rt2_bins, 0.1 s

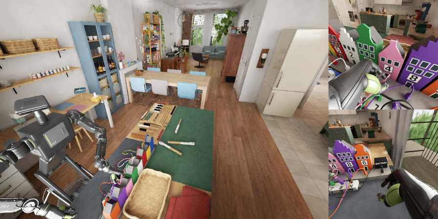R 519 -330 114, 28 54 -79, 90 -44 1, 10, tips 15 29 124, 15 64 125, 6 43 74, -10 40 66, -22 39 59. L 671 -78 80, 41 -49 -77, -77 -64 0, 3, tips 15 -35 125, 15 -61 125, 7 -44 74, -10 -40 66, -21 -39 59. Base. Camera 1188 -545 1077, -27 82 -51, 95 30 -2

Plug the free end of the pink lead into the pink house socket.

0 128 128 128 128 128 128 229 128 128 128 128 128 128 128 128 128 128 128 128 128 128 128 128 128 127 128 128 128 255 128 127 128 128 129 128 128 128 128 128 128 128 128 128 128 128 128 128
